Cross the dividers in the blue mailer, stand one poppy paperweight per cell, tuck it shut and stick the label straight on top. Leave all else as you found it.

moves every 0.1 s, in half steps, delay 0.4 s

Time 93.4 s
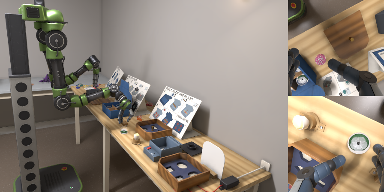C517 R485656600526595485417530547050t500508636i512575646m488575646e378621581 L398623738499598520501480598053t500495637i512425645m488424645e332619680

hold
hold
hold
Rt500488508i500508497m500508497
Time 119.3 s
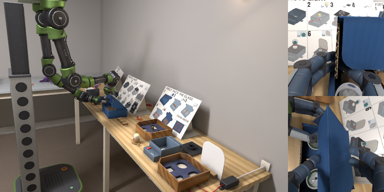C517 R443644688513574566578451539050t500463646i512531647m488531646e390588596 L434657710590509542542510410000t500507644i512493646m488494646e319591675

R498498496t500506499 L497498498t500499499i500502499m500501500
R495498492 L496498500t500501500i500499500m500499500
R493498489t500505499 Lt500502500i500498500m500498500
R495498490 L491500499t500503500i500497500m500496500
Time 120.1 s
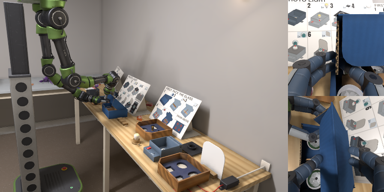C517 R443644687514574566578450539046t500468646i512531647m488531646e389588595 L434656709590508542541510409001t500510644i512491647m488492646e319591675

L422484474492500516500
R497506498t500501500 L426484495490500520500m500499500
R490520494 L437484530488502523500
R485534491501500498500t500499501 L455488547489500522500
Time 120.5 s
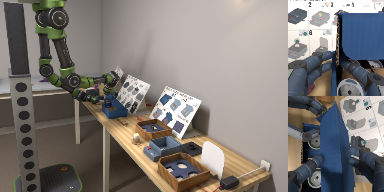C517 R442644686514574566578450539044t500469645i512531647m488531646e388589594 L429656707590512542541510409014t500516645i512485647m488486646e313591672

R480544488500500496500 L475494537493500515500
R478544489502500492500
R478540489506500487500
R480532490507500488500m500497501 L498498499
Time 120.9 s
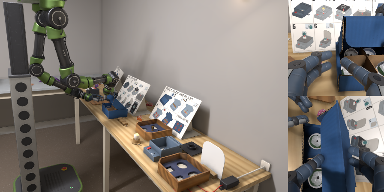C517 R442645686514573567577450539044t500470645i512531647m488531646e388589594 L416654706588525540539509408015t500517645i512484647m488485647e299589663

R482524491505500491500
R485516493m500495500
R487510494499500502500t500502499m500493500
R479506492m500491499
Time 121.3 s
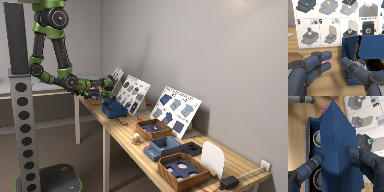C517 R439652684517572568575446538047t500467646i512531647m488533646e384590590 L413653711586532539538509408015t500517645i512484647m488484647e300588661

R461502483501500498500m500490499
R450506479t500504499i500498500m500495499
R458520481499500502500t500500499i500501500m500495499
R474534489498500508500t500499500i500501500m500495499
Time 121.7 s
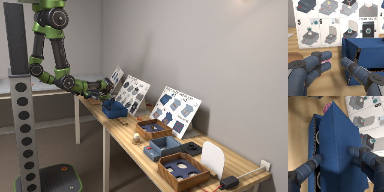C517 R436656683520570569573443537049t500467646i512531647m488537648e381590587 L413653711586532539538509408015t500517645i512484647m488484647e300588661

R487546494497500510500i500501500m500493499
R493544496497500510500m500491499
R495528497m500490498
hold
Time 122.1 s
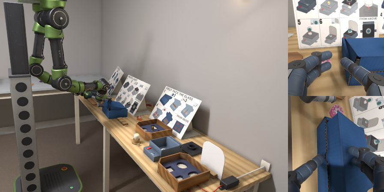C517 R429658680520570569573443537046t500469645i512530647m488536647e377591583 L413653711586532539538509408015t500517645i512484647m488484647e299588661

Rm500491498
Rm500492499
hold
R501496498t500504500i500496500m500497500 L498500503i500501500
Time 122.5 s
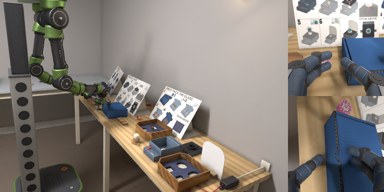C517 R428664680517571568576446538047t500468645i512531647m488534647e379591585 L413653711586532539538509408015t500517645i512484647m488484647e300588661

R502468497t500505500i500495500m500501500 L495506527507504504500t500497499i500503499m500503499
R509436494500502500500i500495500 L488512558516508508500t500501500i500501500m500501500
R531416479500510500500t500505500i500495500 L473512587526512511500t500497499i500503499m500503499
R552416464500516500500t500505500i500495500 L456512600530514512500t500500501i500499501m500499501
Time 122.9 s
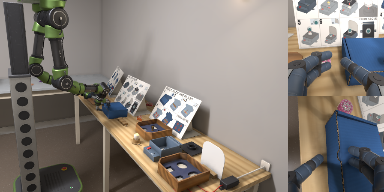C517 R428664680517572568576447538045t500468645i512531647m488531646e379591585 L413653711586532539538509408015t500517645i512484647m488484647e299588661

R564424457500520500500i500495500 L439504601532514513500
R560436459500518500500t500504500i500495500 L426498595533514515500t500501501
R540460473500512500500t500504500i500495500 L415492589535512516500i500499500
R517480487t500504500i500495500 L410490586537512516500
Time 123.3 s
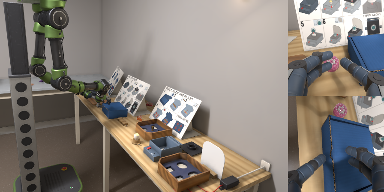C517 R430656678518572567577447536038t500473645i512526647m488531646e377591583 L411655720587532538534518408013t500516645i512486646m488486646e305589661

Rt500504500i500495500 L408492582537510516500
Rt500504500i500495500 L410494583537510516500
Rt500504500i500495500 L415498586540510515500
Rt500504500i500495500 L419504591540512515500
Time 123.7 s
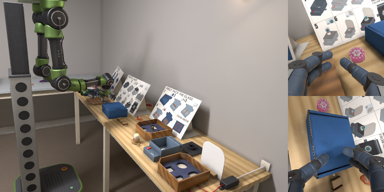C517 R441644671525572565580447528030t500478645i512520647m488531646e377591582 L398655737588531536523540411014t500516646i512485647m488485647e312590664

Rt500504500i500495500 L425508597540512515500
Rt500504500i500495500 L428508599540512515500
Rt500504500i500495500 L428506599542512519500
Rt500504500i500495500 L425504597543512522500
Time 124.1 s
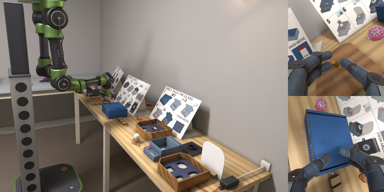C517 R441643671525572565580447527022t500483645i512514647m488531646e377591582 L382654753588530537512561422014t500516646i512485647m488485647e316591669

Rt500504500i500495500 L420506592541510525500
Rt500504501i500497500 L420510589540506527500
Rt500504501 L426516591539502528500
Rt500507497i500494498m500494500 L434522593538500530500
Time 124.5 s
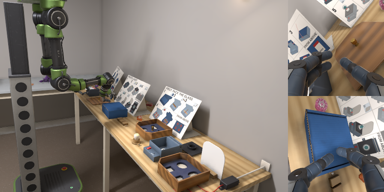C517 R441643671525572565580447528015t500488645i512509647m488531646e377591582 L368656771588529538500580439014t500516646i512485647m488485647e317591681

Rt500502500i500499500m500497501 L443524589536500529500
Rt500501500m500496501 L455524578531500526500
Rm500496500 L472516551520500517500
Rm500495500
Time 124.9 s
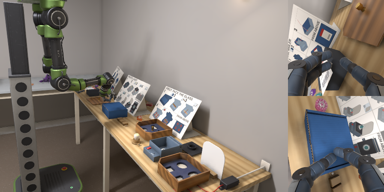C517 R441643671525572565580447528008t500493646i512504647m488531646e377591582 L354658788585532541484591462014t500516646i512485647m488485647e315589693

Rm500494500
Rm500495500
Rm500495500
Rm500495500 L499498497
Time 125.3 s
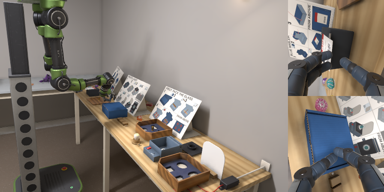C517 R441643671525572565580447528004t500494646i512504647m488527647e377591582 L345663803581537547469593480014t500516646i512485647m488485647e314586704

Rm500495500
R501500498m500495500
Rm500495500
Rm500495500
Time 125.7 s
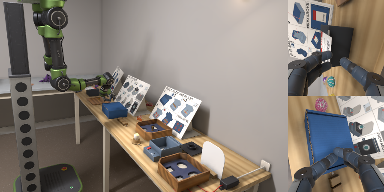C517 R441643671525572565580447527001t500494646i512504647m488520647e377591582 L345663803580537547468593481014t500516646i512485647m488485647e314586704

Rm500495500
Rm500495500
Rm500494500
Rm500494500
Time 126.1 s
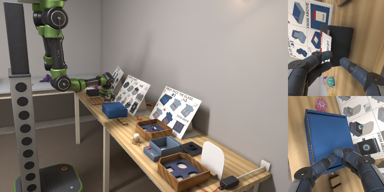C517 R441644671525572565580447528000t500494646i512504647m488515647e377591582 L345663803580537547468593481014t500516646i512485647m488485647e314586704

Rt500503499i500498499m500498499 L508496502
Rt500510495i500493496m500494497 L522496511
Rt500514492i500489494m500491495 L532494517
Rt500514492i500489494m500490495 L533496518
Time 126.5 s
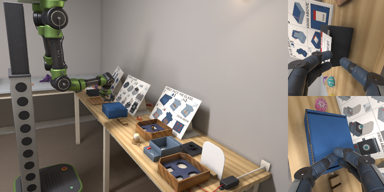C517 R441644671525572565580447527000t500494646i512504647m488509647e377591582 L345663803580537547468593481014t500516646i512485647m488485647e314586704

Rt500512493i500490495m500492496 L530496516501500503500
Rt500506498i500494498m500497499 L527498514
Rt500499500i500499500m500502501 L522496511
Ri500499500
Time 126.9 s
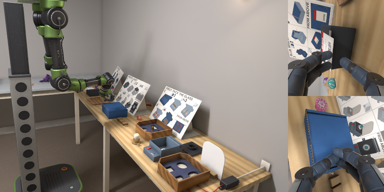C517 R441643671525572565580447527000t500497644i512503646m488505645e377591582 L348663805580537548468593481014t500516646i512485647m488485647e314585706

Ri500499499
hold
hold
Rm500499500 Lt500495500i500506500m500506500
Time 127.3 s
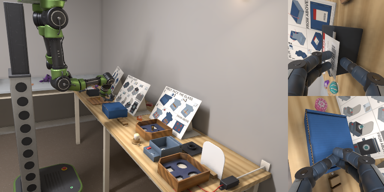C517 R441643671525572565580447528000t500497644i512503646m488505646e377591582 L353663808579538548467593481014t500516646i512485647m488485647e316584709

hold
Lt500495500i500506500m500506500
Lt500495500i500506500m500506500
Lt500495500i500506500m500506500
Lt500497500i500502499m500502499
L499494497t500497498i500504498m500504498
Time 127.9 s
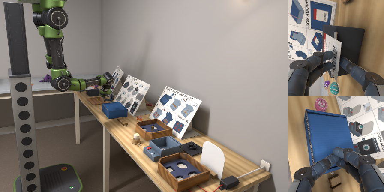C517 R441643671525572565580447528000t500496644i512504646m488506646e377591582 L354662809579538548467593481007t500513646i512488647m488489647e316584709

L499486497t500493496i500507496m500507496
L499470497t500490495i500509496m500510496
L499454497t500492496m500509496
L498440496t500492496m500509496
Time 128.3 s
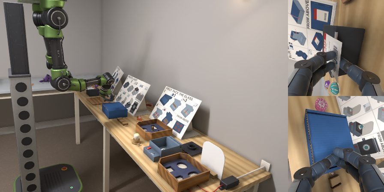C517 R441643671525572565580447527000t500496644i512504646m488506646e377591582 L353662809579538548467593481000t500509646i512492648m488492648e316584709

L498432496i500508497
L498428499
L501430498
Ri500499500 L501444498501500498500
